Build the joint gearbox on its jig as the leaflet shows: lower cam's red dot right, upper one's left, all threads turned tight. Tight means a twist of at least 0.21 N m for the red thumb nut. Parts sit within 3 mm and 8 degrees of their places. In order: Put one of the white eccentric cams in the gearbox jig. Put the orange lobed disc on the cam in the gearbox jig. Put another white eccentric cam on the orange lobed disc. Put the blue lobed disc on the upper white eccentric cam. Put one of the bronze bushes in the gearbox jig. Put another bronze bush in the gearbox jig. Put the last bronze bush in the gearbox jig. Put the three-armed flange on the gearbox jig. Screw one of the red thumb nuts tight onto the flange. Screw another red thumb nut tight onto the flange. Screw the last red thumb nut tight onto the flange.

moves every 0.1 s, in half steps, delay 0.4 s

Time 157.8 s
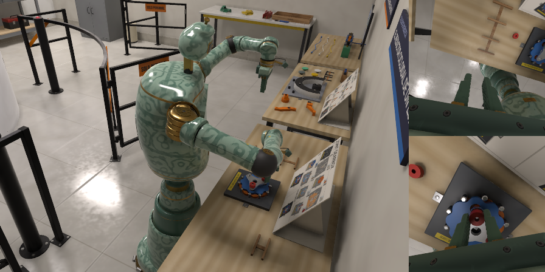C533 R574727516500600500515500401026e551654449 L577659604500600500464500407022e539619663

R497500501499612502500
R497500501501612503500
R497500501501614503500
R497500501499614502500
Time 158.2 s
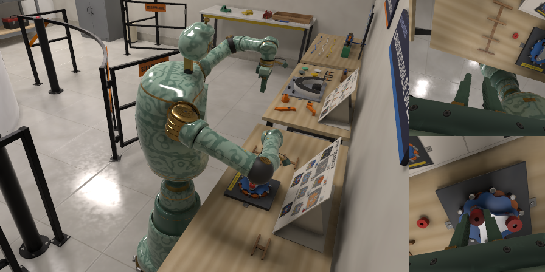C533 R574727516500600500433500426026e549661449 L577659604500600500464500407022e539619663

R498500499499612502500
R498500499501612503500
R498500499501588503500
R498500499501542503500
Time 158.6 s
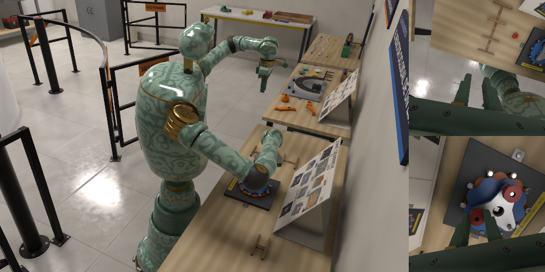C533 R574727516500600500400500504026e546669449 L577659603500600500464500407022e539619663

hold
hold
R498500499500498500510
hold
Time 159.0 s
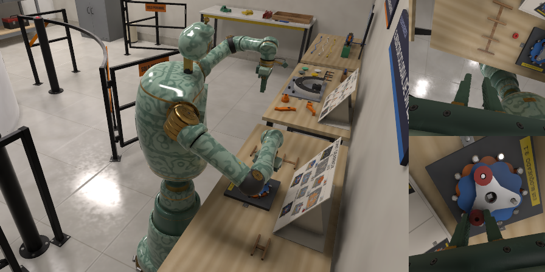C533 R574727516499600500420499561026e544674450 L577659604500600500464500407022e539619663

hold
hold
R499500502500492500500
R499500502500452500500
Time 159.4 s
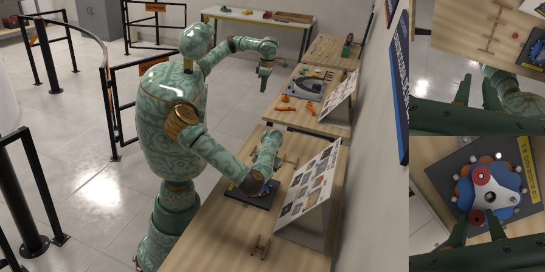C533 R573727516499600500420499561036e544674450 L577659603500600500464500407022e539619663

R500498500502408501500
R500498500502390501500
R500498500501388498500
R500498500501388498500
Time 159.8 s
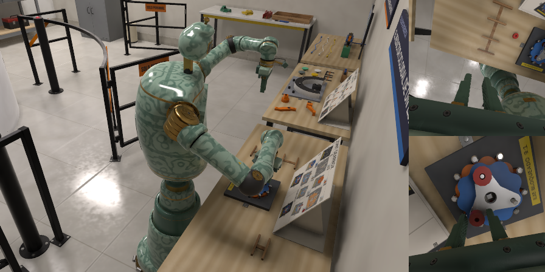C533 R573727516499600500412499547036e544673450 L577659603500600500464500407022e539619663

R498498499500386500500
R498498499500386500500
R500498500503388499500
R500498500503388499500
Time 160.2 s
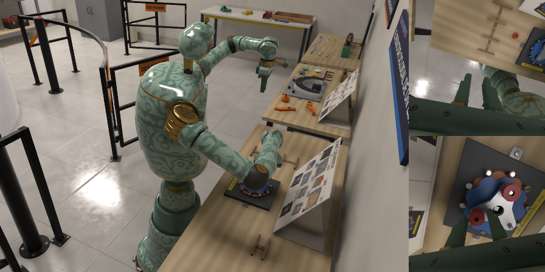C533 R573727516499600500407499464036e547665449 L577659603500600500464500407022e539619663

R500498500500386500500
R499498502500386500500
R499498502503388499500
R498500499503388499500
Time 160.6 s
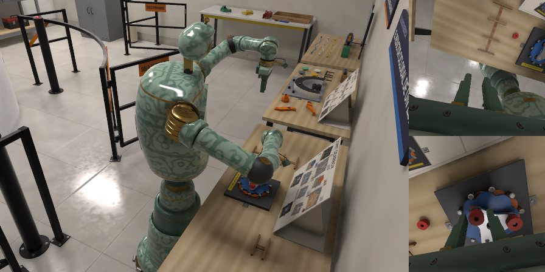C533 R574727516499600501468500405036e550658449 L577659603500600500464500407022e539619663

R498500499501388498500
R499498502501386498500
R499498502500388500500
R500498500500388500500
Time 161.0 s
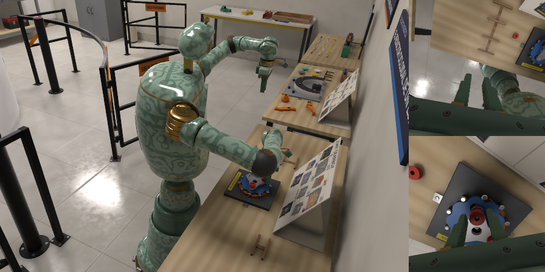C533 R573727516499600501552501414036e552651450 L577659603500600500464500407022e539619663

R500498500503388499500
R500498500503386499500
R500498500500386500500
R500498500500388500500
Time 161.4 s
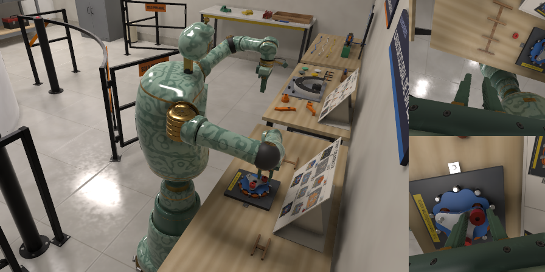C533 R573727516499600500599501485036e554645452 L577659604500600500464500407022e539619663

R500500500501388498500
R498500499501386498500
R498498499500394500500
R497498501500436500500
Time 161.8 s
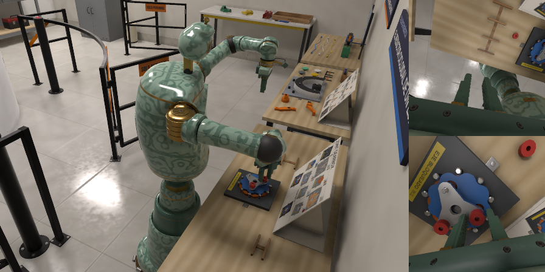C533 R574727516499600500575501566036e555639454 L577659604500600500464500407022e539619663

R499498502500478500464
hold
R500500500
hold
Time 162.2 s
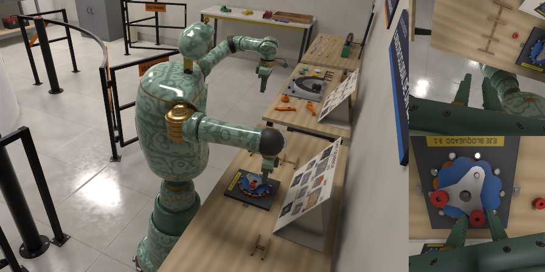C533 R573727516499600501514500599036e555635456 L577659604500600500464500407022e539619663

R500500500500510500500
R500500500500550500500
R500500500499592502500
R500500500499610502500
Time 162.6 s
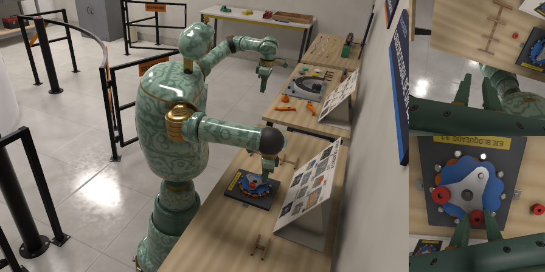C533 R573727516499600500512500599026e556635456 L577659603500600500464500407022e539619663

R500500500499612502500
R500500500499614502500
R498500499499614502500
R499500497499612502500
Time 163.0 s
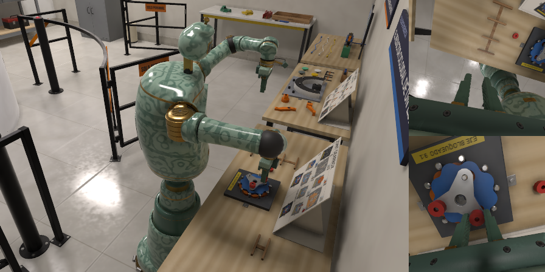C533 R573727516499600500565501576026e555639454 L577659603500600500464500407022e539619663

R498500499499614502500
R498500499499614502500
R497500498499612502500
R497500498498614503500
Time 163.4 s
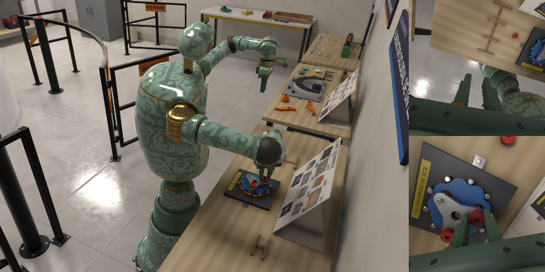C533 R574727516499600501600501499026e554644452 L577659604500600500464500407022e539619663

R497500498498614503500
R497500498499612502500
R497500498499612502500
R497500498501614503500
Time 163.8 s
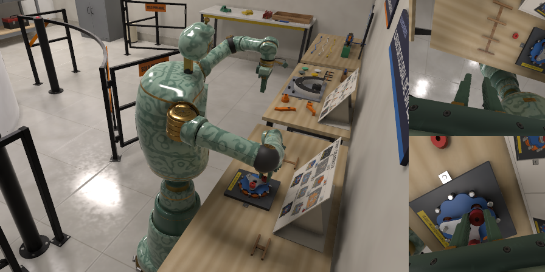C533 R574727516499600500563501423026e552650450 L577659604500600500464500407022e539619663

R496500500501614503500
R496500500499612502500
R496500500499612502500
R496500500499614502500
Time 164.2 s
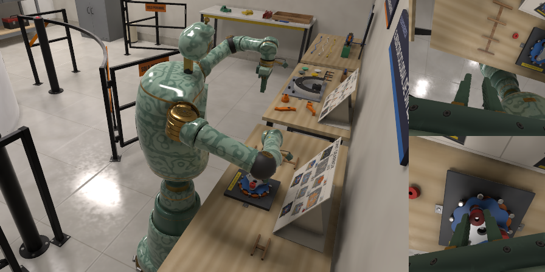C533 R574727516499600500481500402026e550657449 L577659604500600500464500407022e539619663

R497500501499614502500
R497500501499612502500
R497502501501612503500
R497502501501612503500
